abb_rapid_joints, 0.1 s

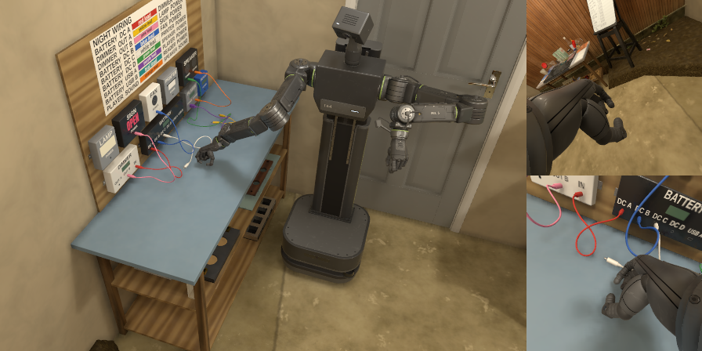R joints 85 -1 131 107 -15 -35 -52, 372 -549 784, 37 -3 -93, -12 -99 -1, 11, tips 14 22 90, 15 55 91, 5 37 62, -8 33 55, -18 33 50. L joints 111 68 -100 130 66 -81 87, 472 240 1062, 5 -13 -99, -94 -35 0, 12, tips 14 -22 91, 14 -57 91, 5 -36 62, -8 -34 56, -18 -33 50. Torso joints 710. Base. Camera 1884 216 2120, -73 -23 -64, -32 95 3
T_ROB_R: MoveAbsJ [85.3,-0.9,130.6,107.4,-14.7,-34.6,-52.3], vmax, fine, tool0;
T_ROB_R: g_MoveTo 11.5;
T_ROB_R: Set_thumb [14.2,22.0,90.2];
T_ROB_R: Set_index [14.5,55.0,91.2];
T_ROB_R: Set_middle [5.1,37.0,62.0];
T_ROB_R: Set_ring [-8.0,33.3,55.2];
T_ROB_R: Set_little [-18.1,33.0,50.1];
T_ROB_L: MoveAbsJ [111.1,68.1,-99.5,130.5,66.4,-81.1,86.9], vmax, fine, tool0;
T_ROB_L: g_MoveTo 11.6;
T_ROB_L: Set_thumb [14.5,-22.3,90.8];
T_ROB_L: Set_index [14.4,-56.8,91.4];
T_ROB_L: Set_middle [5.4,-36.3,62.4];
T_ROB_L: Set_ring [-8.1,-33.8,55.8];
T_ROB_L: Set_little [-18.1,-32.6,50.3];
Set_torso [710.2];
Set_base [0.0,0.0,0.0];

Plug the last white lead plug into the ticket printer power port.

T_ROB_R: MoveAbsJ [83.9,2.6,130.9,101.9,-15.6,-32.6,-52.4], vmax, fine, tool0;
T_ROB_R: g_MoveTo 10.5;
T_ROB_R: Set_thumb [14.6,22.5,91.0];
T_ROB_R: Set_index [14.6,55.8,91.9];
T_ROB_R: Set_middle [5.1,36.9,62.9];
T_ROB_R: Set_ring [-8.0,33.4,56.1];
T_ROB_R: Set_little [-17.9,33.1,49.3];
T_ROB_L: g_MoveTo 11.7;
T_ROB_L: Set_index [14.3,-56.9,91.4];
T_ROB_L: Set_middle [4.6,-36.2,62.1];
T_ROB_L: Set_ring [-8.2,-34.5,55.6];
T_ROB_L: Set_little [-18.0,-32.7,50.3];
